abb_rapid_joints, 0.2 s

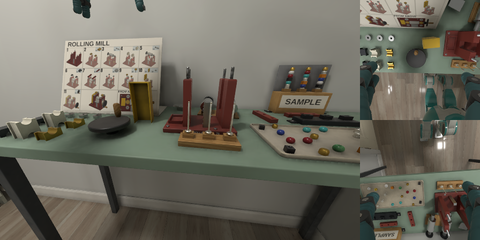R joints 150 80 -78 126 131 -97 -9, 338 -161 1061, 0 0 -100, 0 100 0, 126, tips 0 -75 146, 12 74 147, -12 74 147. L joints 151 73 -97 89 -60 101 -43, 512 226 1077, 0 0 -100, 0 -100 0, 126, tips 0 75 145, 12 -74 147, -12 -74 147. Torso joints 365. Base. Head 8 20. Camera 187 14 926, 93 13 -35, 14 -99 0
T_ROB_R: MoveAbsJ [150.1,79.9,-78.0,125.5,131.2,-97.4,-8.8], vmax, fine, tool0;
T_ROB_R: g_MoveTo 126.1;
T_ROB_R: Set_thumb [0.0,-74.9,145.6];
T_ROB_R: Set_index [11.5,73.6,146.7];
T_ROB_R: Set_middle [-11.5,73.6,146.7];
T_ROB_L: MoveAbsJ [151.2,73.4,-96.8,89.3,-59.5,100.7,-43.1], vmax, fine, tool0;
T_ROB_L: g_MoveTo 126.1;
T_ROB_L: Set_thumb [0.0,75.1,145.4];
T_ROB_L: Set_index [11.5,-74.0,146.6];
T_ROB_L: Set_middle [-11.5,-74.0,146.6];
Set_torso [364.6];
Set_base [0.0,0.0,0.0];
Set_head [8.3,20.1];

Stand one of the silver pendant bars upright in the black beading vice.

T_ROB_R: MoveAbsJ [150.4,80.2,-77.8,126.1,131.6,-97.3,-8.4], vmax, fine, tool0;
T_ROB_L: MoveAbsJ [151.6,73.7,-96.7,90.1,-59.4,100.7,-42.5], vmax, fine, tool0;
Set_base [12.7,2.3,0.8];
